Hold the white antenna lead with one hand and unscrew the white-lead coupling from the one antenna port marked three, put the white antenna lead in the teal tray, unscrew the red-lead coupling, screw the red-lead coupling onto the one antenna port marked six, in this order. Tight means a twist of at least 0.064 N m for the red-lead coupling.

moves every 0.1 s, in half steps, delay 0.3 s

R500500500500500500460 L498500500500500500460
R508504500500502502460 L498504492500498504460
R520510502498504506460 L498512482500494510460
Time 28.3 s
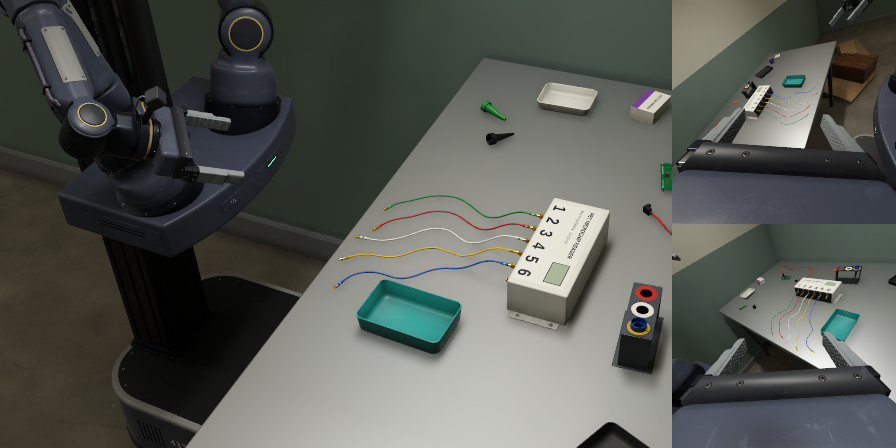C539 R441724574585545528522519404110e361659618 L505709687506538408410541511110e429660730

R542524503498508510500 L497526460500488522500
R568538503498514516500 L495544438501480534460
R594550504498520518460 L492560412503472544460
R612558504500526518460 L492572398505468550460
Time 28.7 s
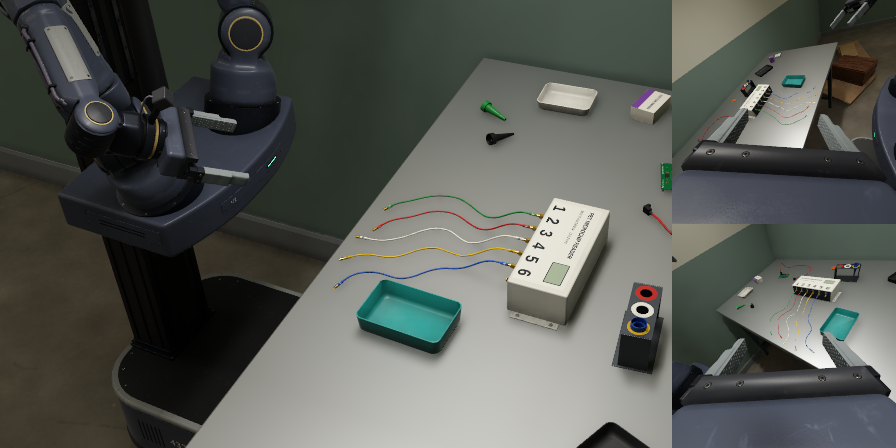C539 R444725574584547527520519404107e361659618 L505711685506538408408537509094e429660730

R622564504504528514460 L492580390507464552460
R624564502508530510461 L494582390509464550474
R616558502510528506500 L496578396511466542500
R604550504512526502500 L498572408513468532500
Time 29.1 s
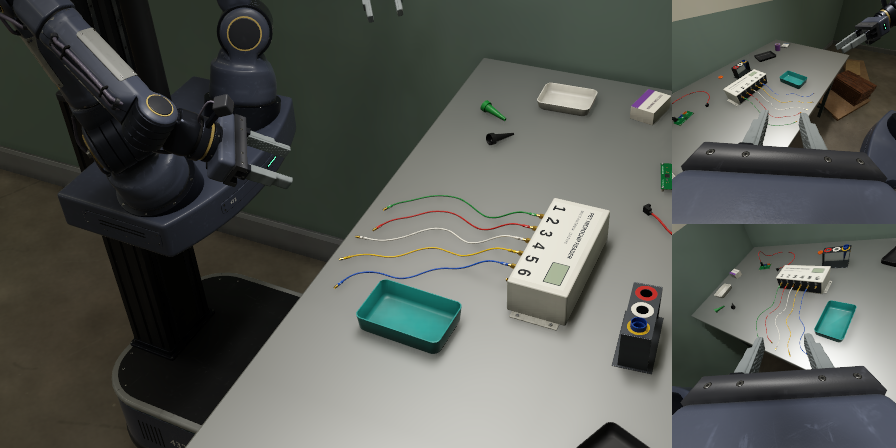C539 R461734574581556517506521402057e363659608 L504721669510542410401511494044e429660730

R596546504512524500500 L500564418512470526500
R578542503512520500500 L501554432510476518500
R568534501512518498500 L503546442510480512500
R560526497510516496500 L503542448510480508500
